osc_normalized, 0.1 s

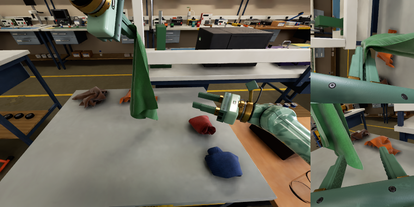R 533 -183 1000, 57 82 -9, 82 -57 0, 60. L 583 45 1210, 75 -35 -57, -54 17 -82, 2. Base. Head -3 40. Camera 199 -4 1272, 76 -4 -64, -5 -100 0

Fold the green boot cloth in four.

[0.000, 0.000, 0.000, 0.000, 0.000, 0.000, -0.09, 0.000, 0.000, 0.000, 0.000, 0.000, 0.000, 1.00, 0.000, 0.000, 0.000, 0.000, 0.000]
